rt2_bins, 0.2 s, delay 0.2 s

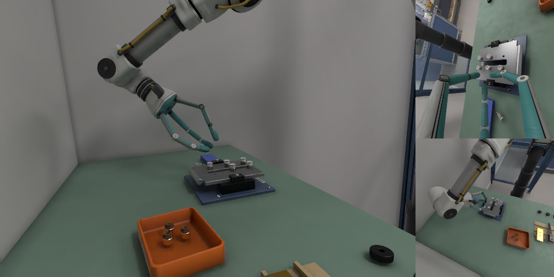R 477 -281 976, -61 43 -67, 54 -39 -74, 28, tips 0 -20 200, 18 10 199, -17 10 199. Base. Camera 701 322 1111, -34 -92 -19, -93 35 -6

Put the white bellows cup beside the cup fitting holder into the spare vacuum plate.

0 128 128 128 128 128 128 215 128 128 128 128 128 128 128 128 128 132 94 128
